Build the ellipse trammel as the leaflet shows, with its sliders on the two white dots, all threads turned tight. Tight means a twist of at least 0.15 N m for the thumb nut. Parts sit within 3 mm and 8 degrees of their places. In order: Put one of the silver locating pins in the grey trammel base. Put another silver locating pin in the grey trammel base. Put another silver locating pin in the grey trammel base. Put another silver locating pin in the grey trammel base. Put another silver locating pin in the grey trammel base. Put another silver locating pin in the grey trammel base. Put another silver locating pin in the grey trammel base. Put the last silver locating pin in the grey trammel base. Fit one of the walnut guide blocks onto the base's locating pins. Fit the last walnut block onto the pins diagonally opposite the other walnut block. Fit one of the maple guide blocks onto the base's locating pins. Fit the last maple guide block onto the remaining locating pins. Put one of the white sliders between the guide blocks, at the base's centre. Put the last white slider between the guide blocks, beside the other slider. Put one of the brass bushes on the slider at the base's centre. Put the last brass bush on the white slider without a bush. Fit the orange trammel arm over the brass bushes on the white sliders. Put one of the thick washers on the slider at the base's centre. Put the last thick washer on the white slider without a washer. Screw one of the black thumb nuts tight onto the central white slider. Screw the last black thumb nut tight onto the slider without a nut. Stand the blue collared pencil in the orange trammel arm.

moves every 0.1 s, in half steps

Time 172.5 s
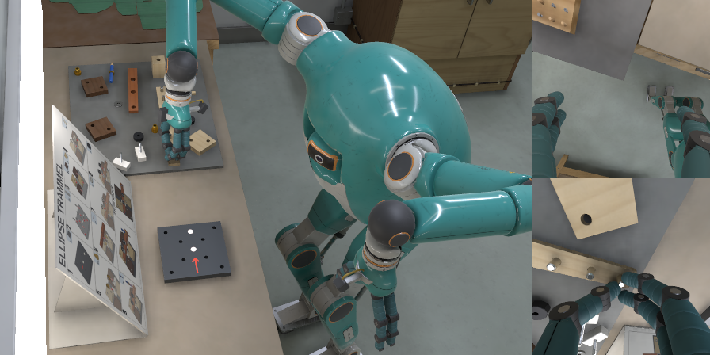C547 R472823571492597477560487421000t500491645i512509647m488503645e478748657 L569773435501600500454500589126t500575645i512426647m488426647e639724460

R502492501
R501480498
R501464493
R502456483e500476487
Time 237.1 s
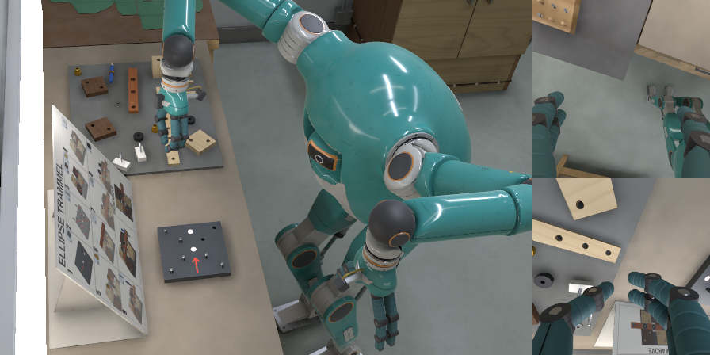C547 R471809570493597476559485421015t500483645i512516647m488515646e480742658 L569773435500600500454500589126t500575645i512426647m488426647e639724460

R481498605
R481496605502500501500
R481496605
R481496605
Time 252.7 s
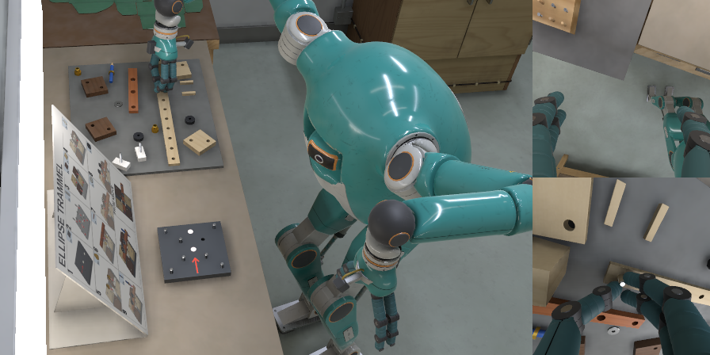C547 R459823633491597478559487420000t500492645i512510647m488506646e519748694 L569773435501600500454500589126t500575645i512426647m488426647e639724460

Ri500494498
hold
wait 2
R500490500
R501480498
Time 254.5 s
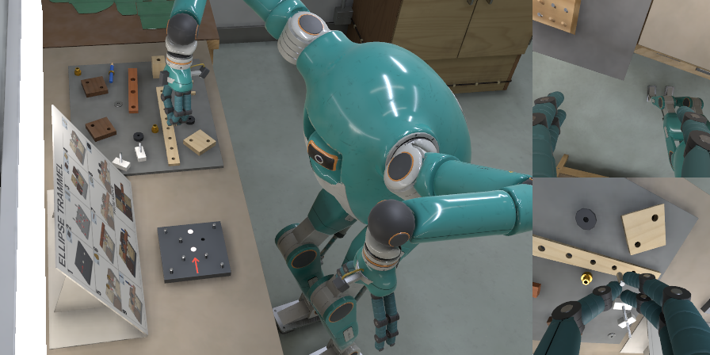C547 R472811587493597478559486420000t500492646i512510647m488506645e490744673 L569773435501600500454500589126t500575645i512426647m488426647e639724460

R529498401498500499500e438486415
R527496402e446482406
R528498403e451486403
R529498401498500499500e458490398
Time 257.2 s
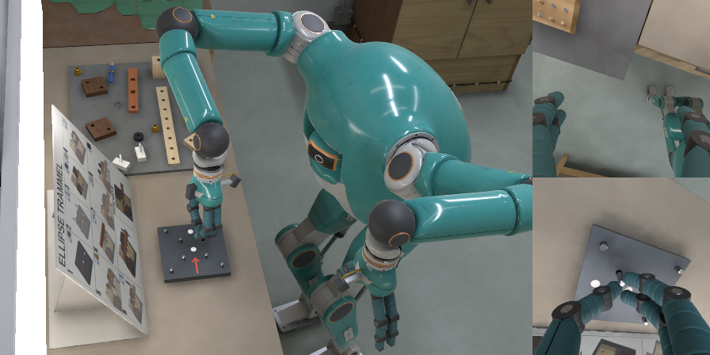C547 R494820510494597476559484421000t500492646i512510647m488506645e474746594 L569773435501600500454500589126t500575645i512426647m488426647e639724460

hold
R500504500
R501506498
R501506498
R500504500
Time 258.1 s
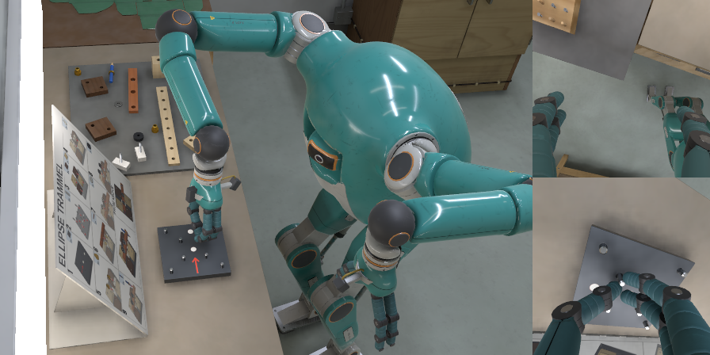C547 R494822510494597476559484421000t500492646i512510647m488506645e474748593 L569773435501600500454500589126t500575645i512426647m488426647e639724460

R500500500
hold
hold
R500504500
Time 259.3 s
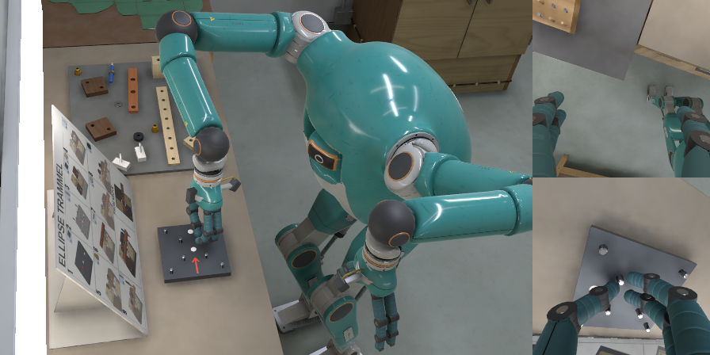C547 R494823510494597476559484421007t500488645i512515647m488511646e474748593 L569773435501600500454500589126t500575645i512426647m488426647e639724460

Rt500490501i500501500
Rt500492501
hold
hold
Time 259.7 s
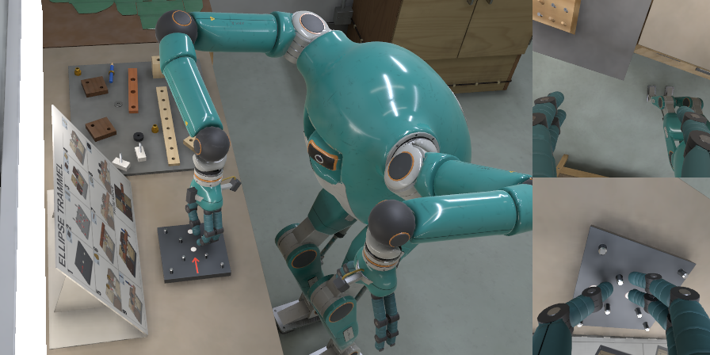C547 R494823510494597476559484421017t500482645i512516647m488515646e474748593 L569773435501600500454500589126t500575645i512426647m488426647e639724460

hold
R499486502t500485501i500509500m500510500e502486504
R496466505t500474500i500518500m500519500e503476508 Le500496500
R486454517501500498500t500474499i500525500m500526500e499472526
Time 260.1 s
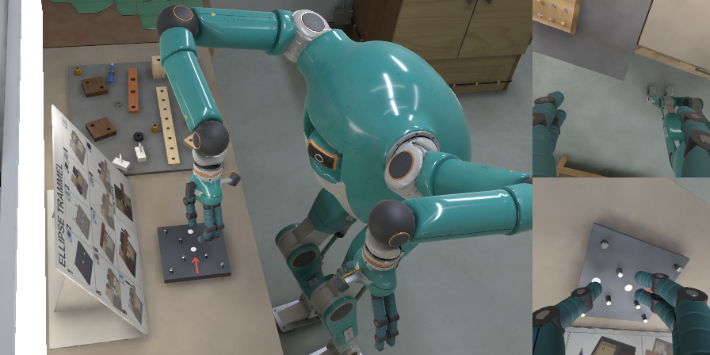C547 R493818511495597476559484421046t500464646i512527647m488527647e474745594 L569773435501600500454500589126t500575645i512426647m488426647e639723460

R472456536504502498500t500486499
R452462556506502500500t500496500m500511500
R439476571507500498500t500501501
R434492580507500498500
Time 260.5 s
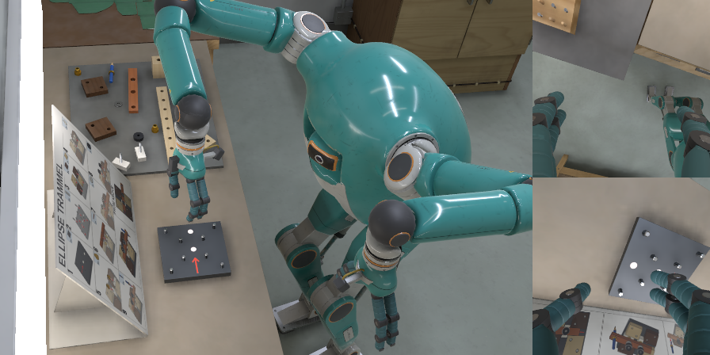C547 R482811525496598480558486419069t500455646i512542647m488542647e472742607 L569773435500600500454500589126t500575645i512426647m488426647e639724460

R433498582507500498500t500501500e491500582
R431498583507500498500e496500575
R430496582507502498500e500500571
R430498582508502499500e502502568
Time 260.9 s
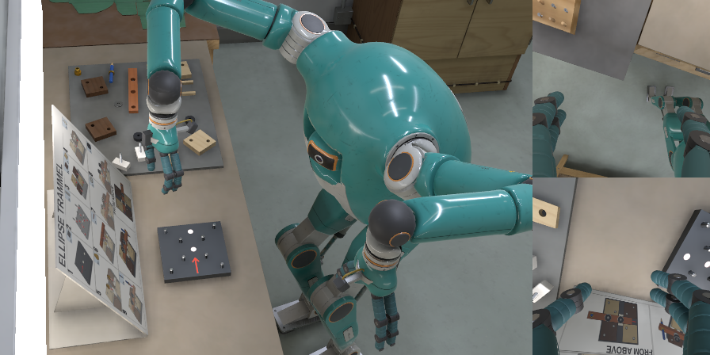C547 R467811543497599485557490418069t500456645i512542647m488542647e470742624 L569773435500600500454500589126t500575645i512426647m488426647e639724460

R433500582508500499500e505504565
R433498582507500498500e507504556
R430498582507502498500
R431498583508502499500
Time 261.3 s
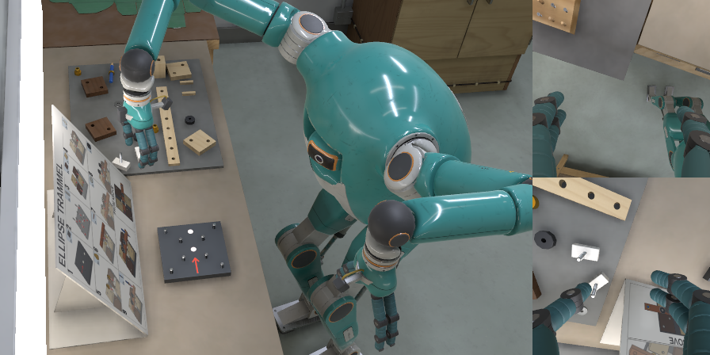C547 R452811562498600490556493418069t500456645i512542647m488542647e472744638 L569773435501600500454500589126t500575645i512426647m488426647e639724460

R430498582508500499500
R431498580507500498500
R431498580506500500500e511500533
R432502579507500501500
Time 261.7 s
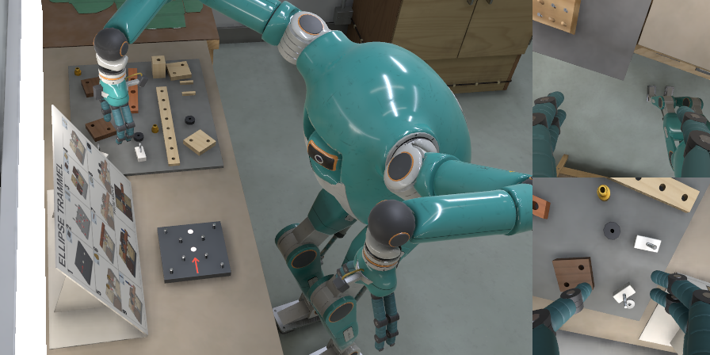C547 R436810580499600495556497417069t500456645i512542647m488542647e474745647 L569773435500600500454500589126t500575645i512426647m488426647e639724460

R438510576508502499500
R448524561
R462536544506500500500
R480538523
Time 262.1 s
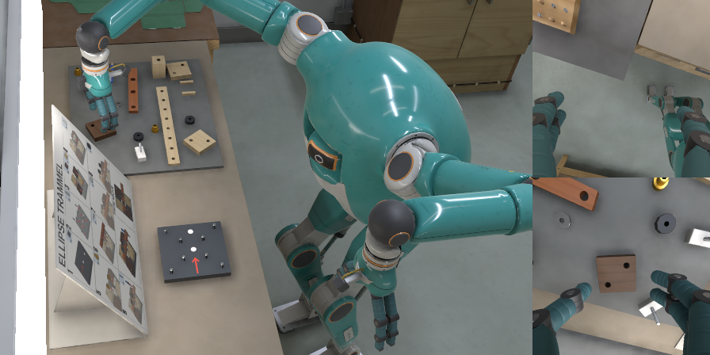C547 R426816593500600500556500417069t500456645i512542647m488542647e475748650 L569773435501600500454500589126t500575645i512426647m488426647e639724460

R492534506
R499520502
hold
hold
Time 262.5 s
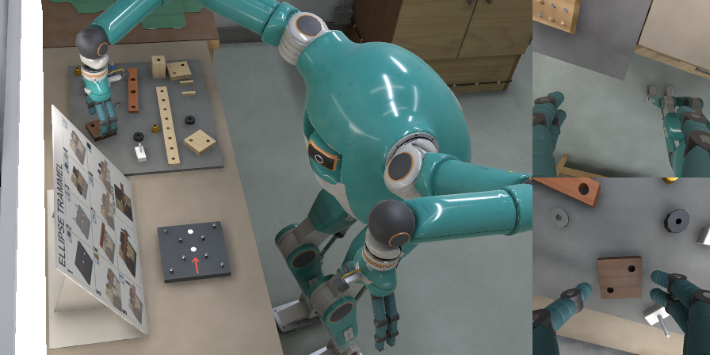C547 R426820593500600500556501417069t500456645i512542647m488542647e474750650 L569773435501600500454500589126t500575645i512426647m488426647e639724460

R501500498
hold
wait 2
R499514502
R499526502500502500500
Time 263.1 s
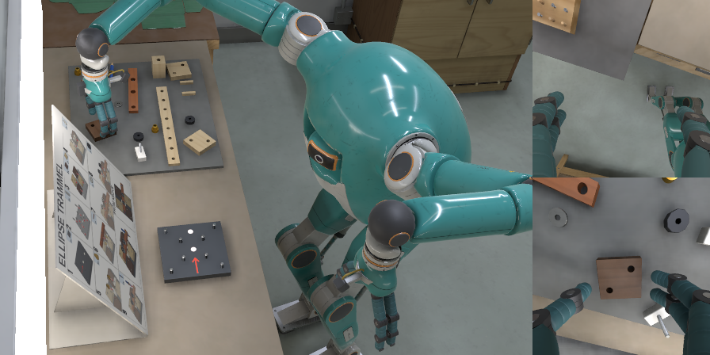C547 R426821593500600500556501417069t500456645i512542647m488542647e474750650 L569773435501600500454500589126t500575645i512426647m488426647e639724460

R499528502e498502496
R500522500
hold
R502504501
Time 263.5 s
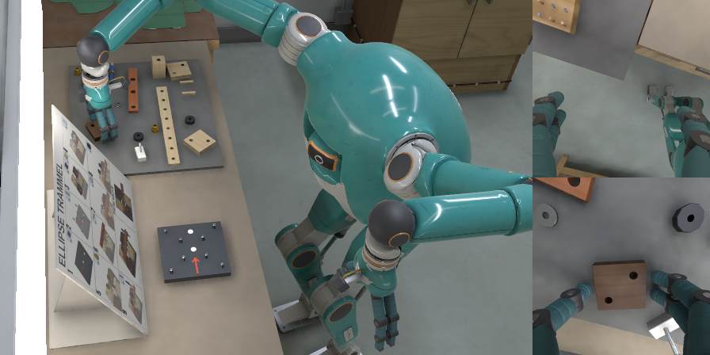C547 R426825593500600500555501417069t500456645i512542647m488542647e474751649 L569773435501600500454500589126t500575645i512426647m488426647e639724460

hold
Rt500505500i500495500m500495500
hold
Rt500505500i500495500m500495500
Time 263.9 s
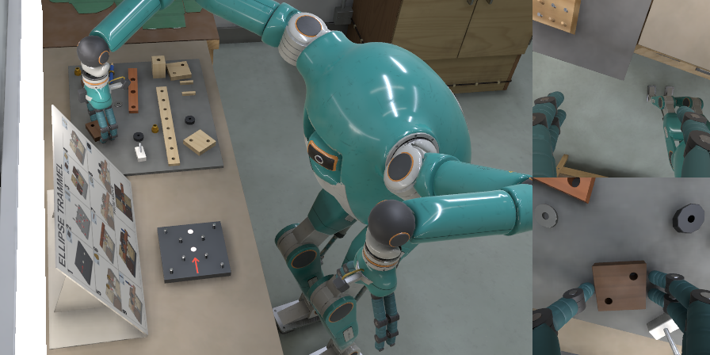C547 R426826593500600500555501417061t500460645i512539647m488539647e474751649 L569773435501600500454500589126t500575645i512426647m488426647e639724460

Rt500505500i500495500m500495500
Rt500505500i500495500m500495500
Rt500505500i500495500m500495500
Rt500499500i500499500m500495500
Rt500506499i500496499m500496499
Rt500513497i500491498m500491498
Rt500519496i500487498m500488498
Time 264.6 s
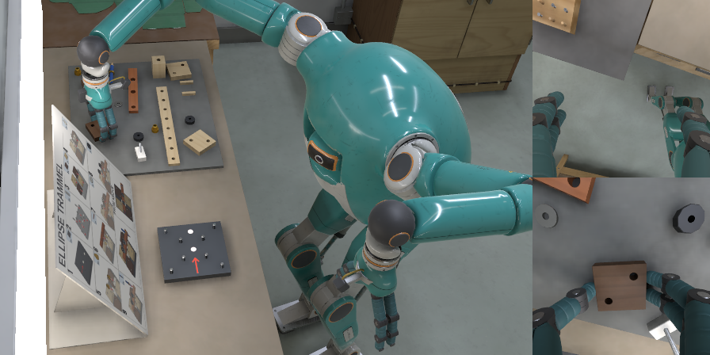C547 R426826593500600500555501417054t500464645i512535646m488535647e474751649 L569773435501600500454500589126t500575645i512426647m488426647e639724460

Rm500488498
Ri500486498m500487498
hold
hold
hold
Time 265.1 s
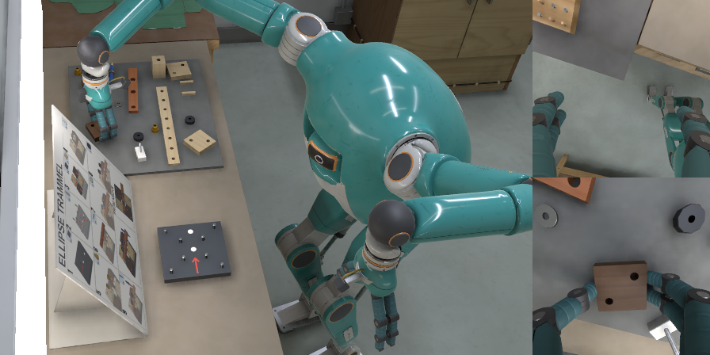C547 R426826593500600500555501417052t500465645i512534647m488535647e474751649 L569773435501600500454500589126t500575645i512426647m488426647e639724460

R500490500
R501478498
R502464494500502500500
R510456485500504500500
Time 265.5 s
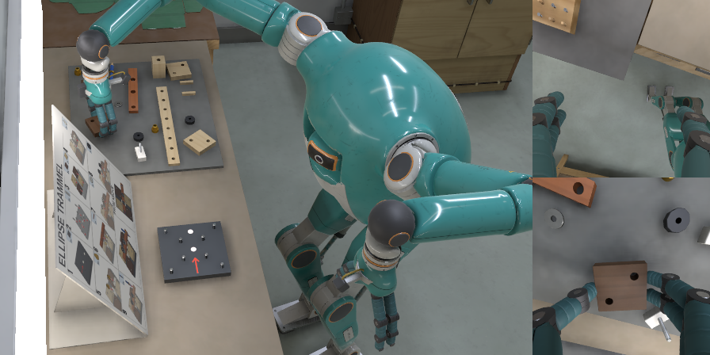C547 R426821593500600500555500416052t500465645i512534647m488535647e474750649 L569773435501600500454500589126t500575645i512426647m488426647e639724460

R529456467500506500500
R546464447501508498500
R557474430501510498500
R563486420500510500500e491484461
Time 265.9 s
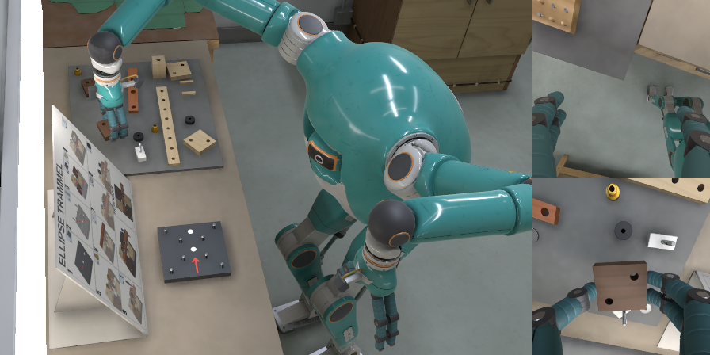C547 R437813580500600501549501413052t500465645i512534647m488535647e473746646 L569773435501600500454500589126t500575645i512426647m488426647e639724460

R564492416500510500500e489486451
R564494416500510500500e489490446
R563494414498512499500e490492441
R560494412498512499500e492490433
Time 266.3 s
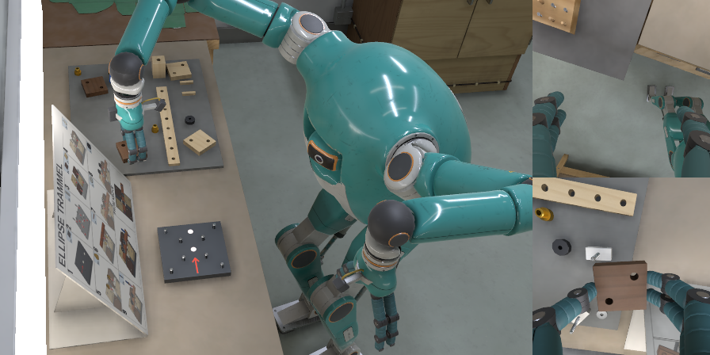C547 R451811560500600500541500409052t500465645i512534647m488535647e471744634 L569773435501600500454500589126t500575645i512426647m488426647e639724460

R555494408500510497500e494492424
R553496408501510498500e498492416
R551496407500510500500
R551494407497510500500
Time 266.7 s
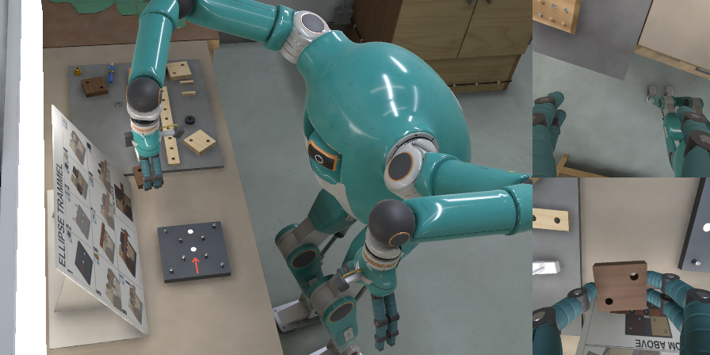C547 R463810540501600501534501406052t500465645i512534647m488535647e471742616 L569773435501600500454500589126t500575645i512426647m488426647e639724460

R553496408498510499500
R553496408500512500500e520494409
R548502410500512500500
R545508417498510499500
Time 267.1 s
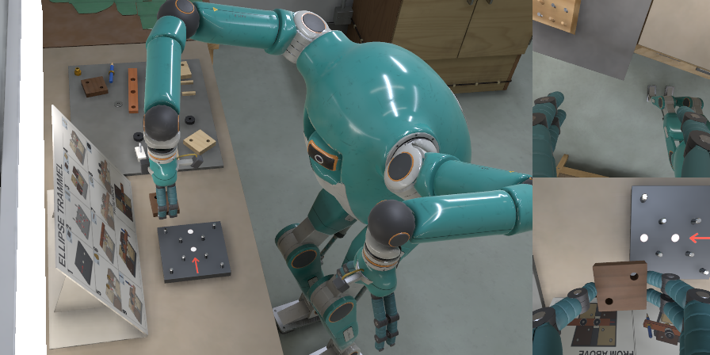C547 R474810519501600501525500403052t500465645i512534647m488535647e474742596 L569773435501600500454500589126t500575645i512426647m488426647e639724460

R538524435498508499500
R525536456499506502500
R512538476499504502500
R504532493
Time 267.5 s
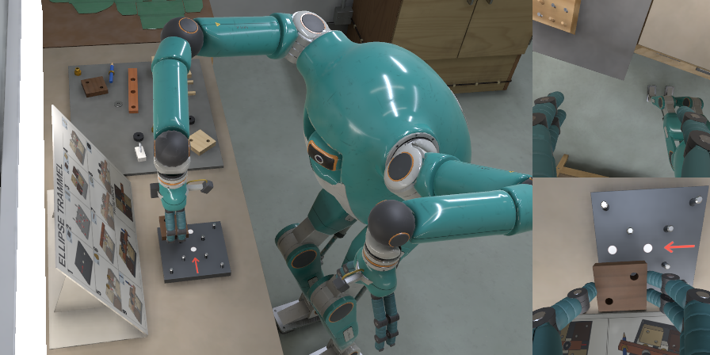C547 R479817511501600500521500402052t500465645i512534647m488535647e477747585 L569773435501600500454500589126t500575645i512426647m488426647e639724460

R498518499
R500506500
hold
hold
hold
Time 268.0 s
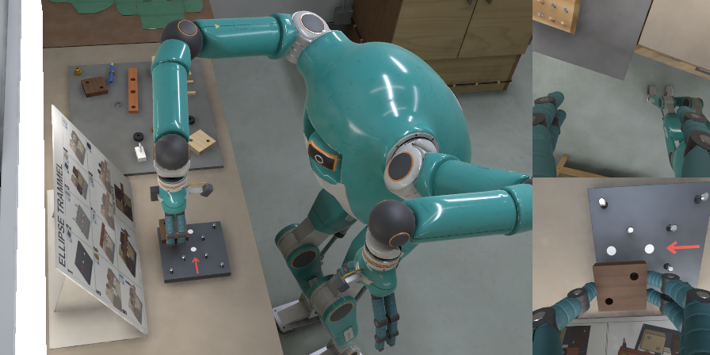C547 R479819511501600500522500402052t500465645i512534647m488535647e477748585 L569773435501600500454500589126t500575645i512426647m488426647e639724460

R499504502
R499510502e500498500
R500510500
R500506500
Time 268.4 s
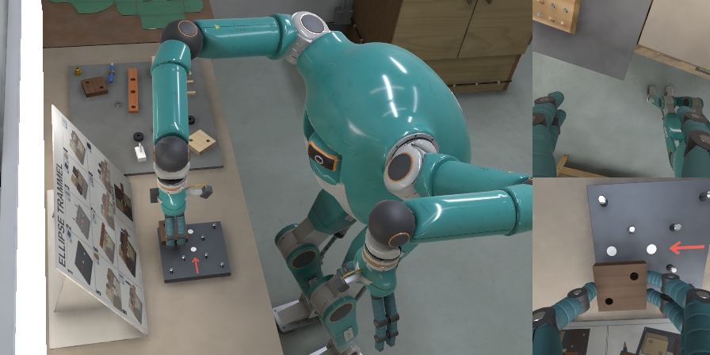C547 R479821511501600500522500402052t500465645i512534647m488535647e477748585 L569773435501600500454500589126t500575645i512426647m488426647e639724460

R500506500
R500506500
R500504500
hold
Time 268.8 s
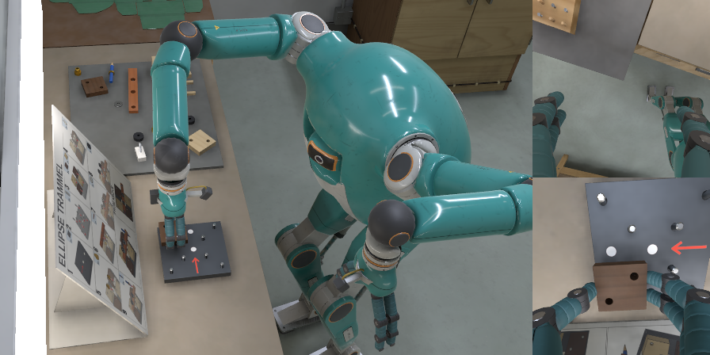C547 R479822511501600500522500402052t500465645i512534647m488535647e477749585 L569773435501600500454500589126t500575645i512426647m488426647e639724460

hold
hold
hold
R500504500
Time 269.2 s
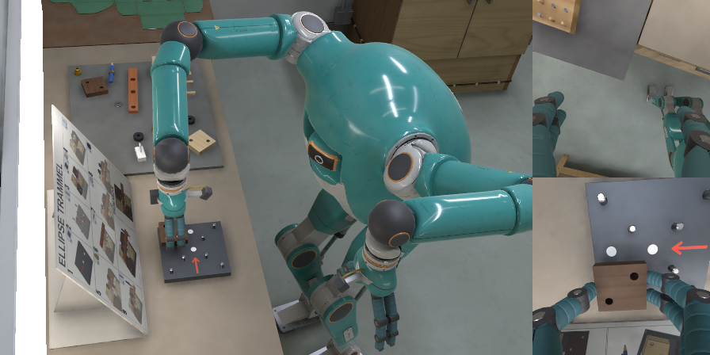C547 R478822511501600500522500402052t500465645i512534647m488535647e477749585 L569773435501600500454500589126t500575645i512426647m488426647e639724460

R500508500
R500510500
R500508500t500513497i500490498m500490498
R500506500t500504500i500496500m500497500
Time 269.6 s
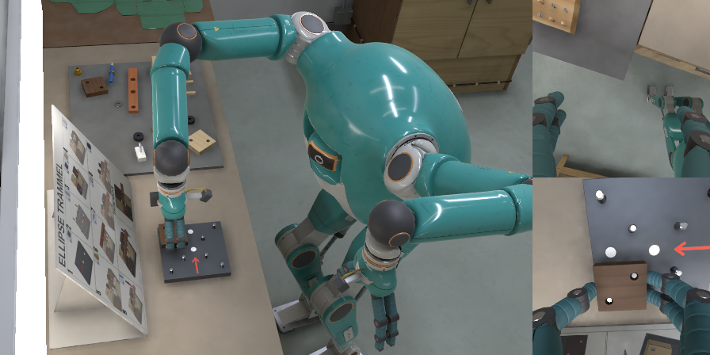C547 R478824511501600500522500402053t500465645i512535647m488535646e477750585 L569773435501600500454500589126t500575645i512426647m488426647e639724460

Rt500499500i500501500m500501500
Rt500498500i500502500m500502500
Rt500497500i500503500m500504500
Rt500497500i500504500m500504500
Rt500497500i500504500m500504500
Ri500504500m500504500
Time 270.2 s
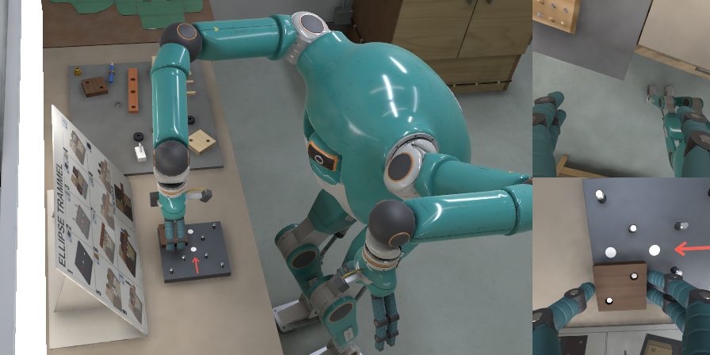C547 R478824511501600500522500402062t500460645i512539647m488539646e477750585 L569773435501600500454500589126t500575645i512426647m488426647e639724460

Ri500503500
Rm500503500
Ri500502500
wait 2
R500484500t500497500i500504500m500504500
R500464503
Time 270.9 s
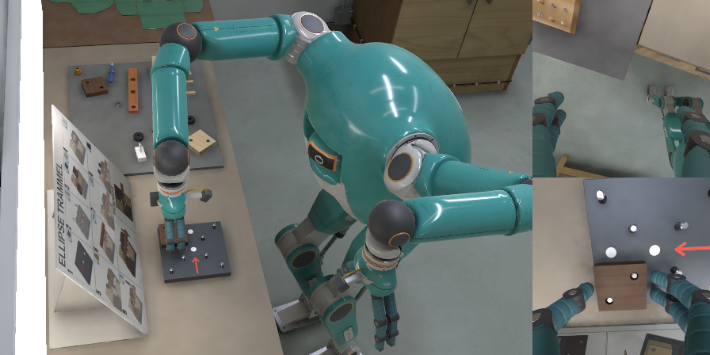C547 R478823511501600500522500402066t500459645i512542647m488542646e477749585 L569773435501600500454500589126t500575645i512426647m488426647e639724460

R493452518i500501500m500501500
R482454537500498500500
R466464561500496500500m500498500e483470562
R457480581500496500500i500499500
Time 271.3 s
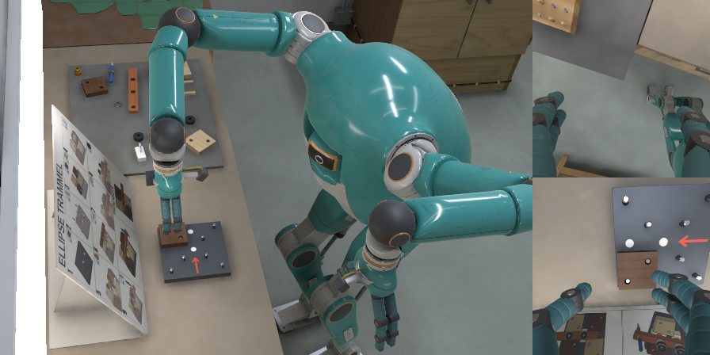C547 R475813519500600500523500403070t500456645i512543647m488543646e475744594 L569773435500600500454500589126t500575645i512426647m488426647e639724460

R453490592500496500500
R452496593501496498500
R452496593501496498500e488496587
R452498593500496500500e495492585
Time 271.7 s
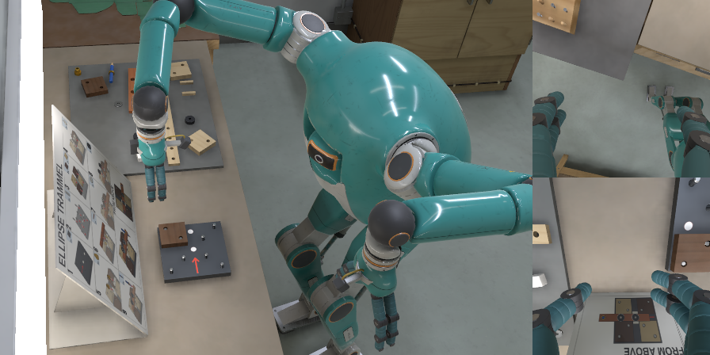C547 R465812537501600500526499403069t500456645i512543647m488543646e471742614 L569773435501600500454500589126t500575645i512426647m488426647e639724460

R453498592502496501500
R452498593502496501500
R450498592500496500500
R452500593501496498500
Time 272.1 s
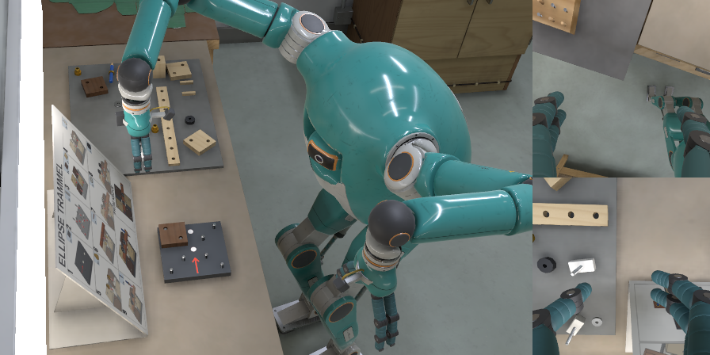C547 R453811560500600499529499404069t500456645i512543647m488543646e471743633 L569773435500600500454500589126t500575645i512426647m488426647e639724460

R452498593503496500500e515502571
R452498593502496501500e519498567
R453498592500496500500e520500562
R452498590500496500500
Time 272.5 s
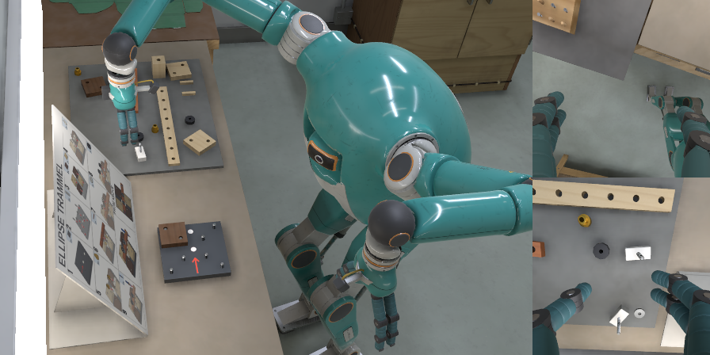C547 R443811581501600500532500405069t500456645i512543647m488543646e475743648 L569773435500600500454500589126t500575645i512426647m488426647e639724460

R450498592
R452498593502496501500
R452498593
R450498592500496500500
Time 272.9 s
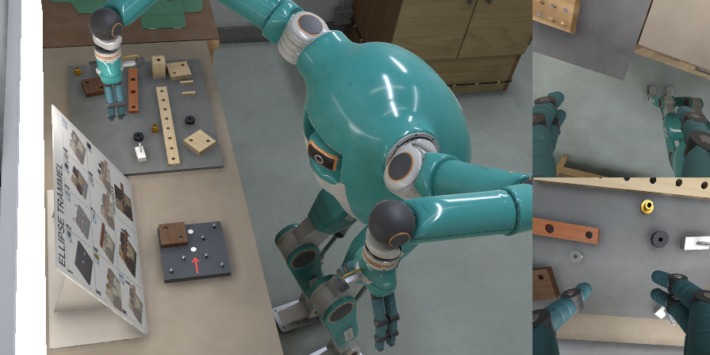C547 R432810602500600500535500406069t500456645i512543647m488543646e480745659 L569773435501600500454500589126t500575645i512426647m488426647e639724460

R453498592500496500500e518498528
R453500592502496501500
R453504589500496503500
R455512583500496500500
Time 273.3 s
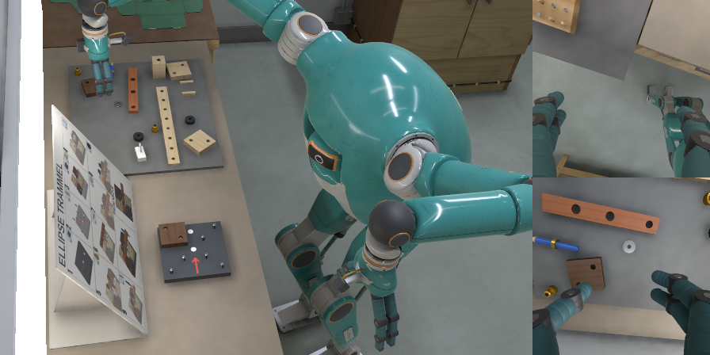C547 R422811622500600500538500407069t500456645i512543647m488543646e483746665 L569773435501600500454500589126t500575645i512426647m488426647e639724460

R464524567500496500500
R474536546
R486538525
R496532507
